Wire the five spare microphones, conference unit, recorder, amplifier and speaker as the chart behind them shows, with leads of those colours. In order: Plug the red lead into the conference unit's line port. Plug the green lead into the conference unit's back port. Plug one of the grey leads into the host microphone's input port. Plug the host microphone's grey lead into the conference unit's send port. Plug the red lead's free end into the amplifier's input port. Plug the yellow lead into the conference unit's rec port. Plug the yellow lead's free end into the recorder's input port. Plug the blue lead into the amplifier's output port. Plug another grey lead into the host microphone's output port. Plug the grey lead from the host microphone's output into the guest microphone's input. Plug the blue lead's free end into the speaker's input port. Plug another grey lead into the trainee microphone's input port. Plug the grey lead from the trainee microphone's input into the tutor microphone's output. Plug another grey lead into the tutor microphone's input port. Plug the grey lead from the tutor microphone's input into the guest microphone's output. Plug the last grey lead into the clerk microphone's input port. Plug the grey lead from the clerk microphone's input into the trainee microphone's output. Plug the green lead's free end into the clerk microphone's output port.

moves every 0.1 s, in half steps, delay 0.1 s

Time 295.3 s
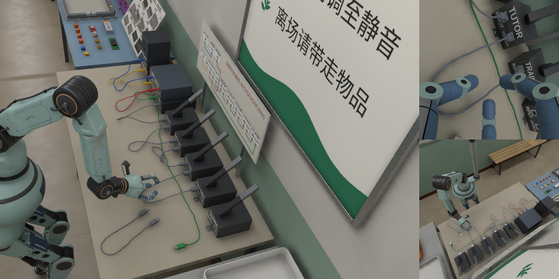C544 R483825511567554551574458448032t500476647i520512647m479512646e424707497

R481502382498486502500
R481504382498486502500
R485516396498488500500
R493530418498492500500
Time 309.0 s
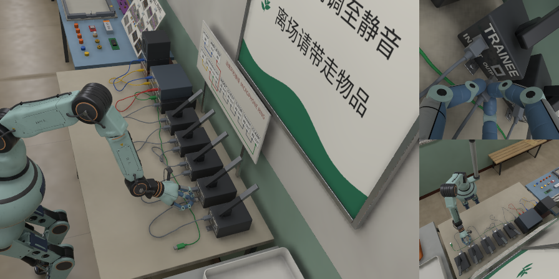C544 R522831508581553525551456426008t500487646i505503643m486509646e435719505

R512498504502492494500
R514502502
R514506500
R512508500
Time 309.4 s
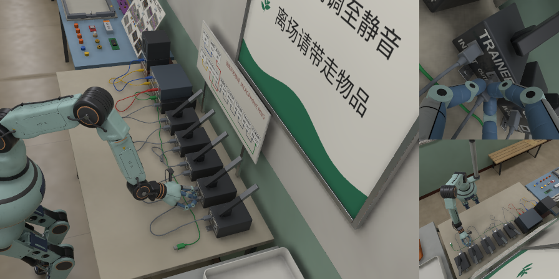C544 R524831508582550528553455428008t500487646i505503643m486509646e436722504

R512502502
R510498504t499512494i495497497m512487492
R508496504t499513493i496498497m513485490
Rt499515492i495497496m515484489
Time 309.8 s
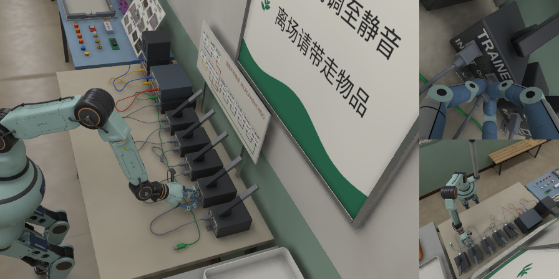C544 R526831509581551528553456428007t500487646i504502642m486509646e436722504

Rt499516492i494496496m516483488
Rt499515492
Rt499518490i492495495m519482486
R508500504t499525484i484490487m527478477
R512500506t499526483i483490486m528477476
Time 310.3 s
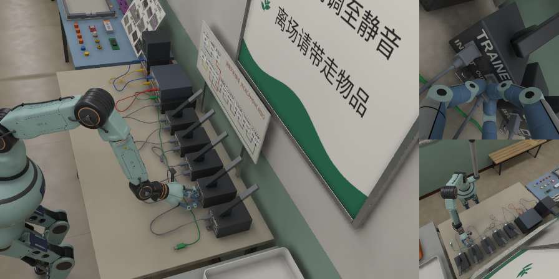C544 R526831509582550528553455428006t500487646i503502642m486509646e436722504

R516500508t499526483i483490485m528477475
R518500508t499526483
R520502510t499525483i484490486
R522502510t499525484i484490487m528478477
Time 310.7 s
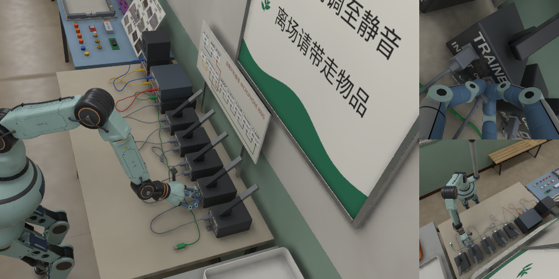C544 R527831509581551528553456427005t500487646i502502641m486508645e437723505

R522502508i482489484m530483477
hold
hold
R502500502t500514492i489494492m518489489
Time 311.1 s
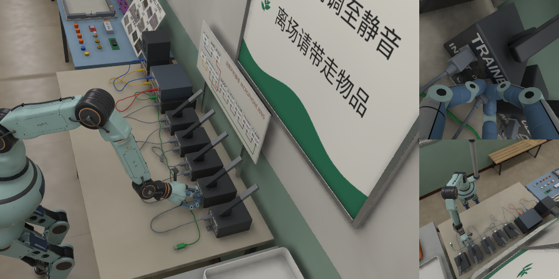C544 R528831510581551528553456428005t500487646i502501640m487509645e437723505

R490496498t500501499i499499499m502498499
R478484492t500498500i502501500m498500500
R466474482t500496500i504502500m496500500
R452468454t500491500i512507503m493502499
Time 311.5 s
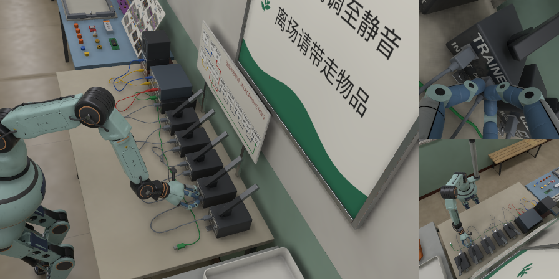C544 R524828508582550528553455428008t500485646i503502640m485510646e435719504

R448472428500498502500i514508505m494502501
R453484410500496504500i513507505m497502501
R459496398t500497501i509505504
R463502396500496504500i506503502
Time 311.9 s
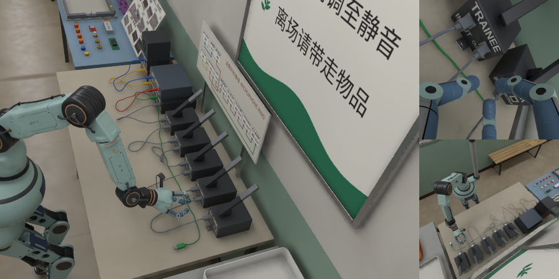C544 R514824490581551530554456428028t500477646i517510645m480512647e429715493

R463502394500496504500
R463502394498496504500i502501501m499500500
R465506396498498504500
R475520410500498504500
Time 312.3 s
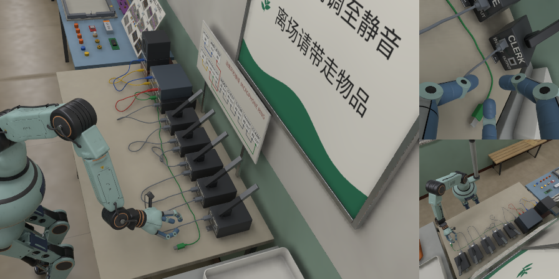C544 R507825470578553531557457430031t500476647i520512646m480512647e426716482

R483534428
R496534460
R504528488
R504516500
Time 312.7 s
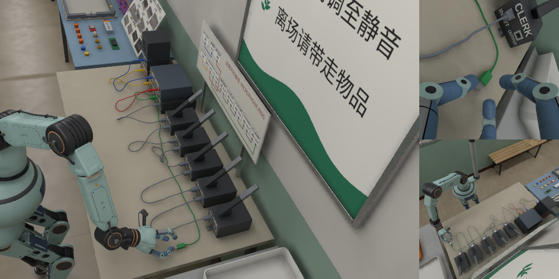C544 R504832457577554533559458430032t500476647i520512647m479512647e425723471

hold
hold
R516504506
R534510510
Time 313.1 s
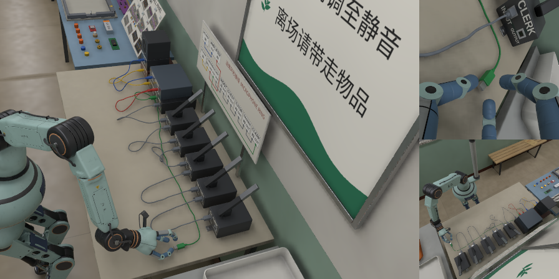C544 R506833458577554532558458430032t500476647i520512647m479512647e426724471

R540512510500498500500
R534512508t500501500i499499500m501499500
R520516506t500505498i495497498m506497498
R508522504t500501500i499500500m501500500
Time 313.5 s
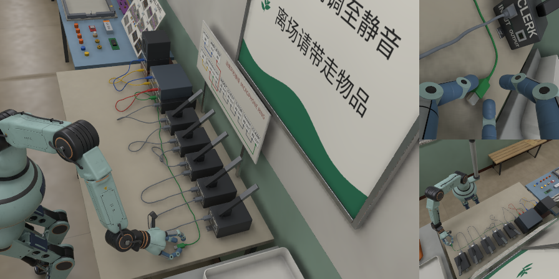C544 R513836459577554533559458431029t500477647i519511646m480511647e429729472

R500518500t500504499i495497498m505497498
R500510498t500499501i501501501m499500501
R500508498
Rm498501501
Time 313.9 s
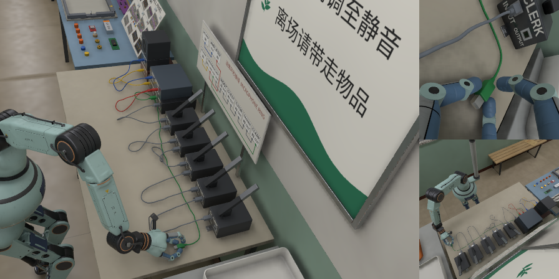C544 R513838460577554533559458431024t500481645i518511646m483510646e430731472

Rt500502501i497498500m503498500
hold
Rt500503501i496497500
Rt500498501i496498500m499500500
R500504500i496498500
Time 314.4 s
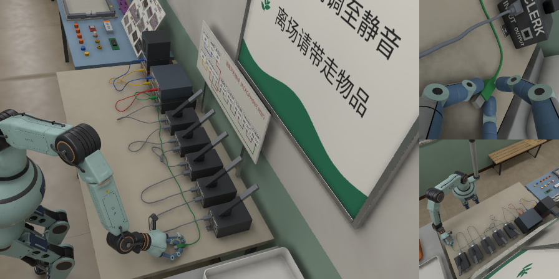C544 R513838460577554533559458431018t500484646i515508647m485510646e430731472

Ri496498500
Ri496498500
Rt500501500i497498498m503497499
Rt500506498i492495495m509494496
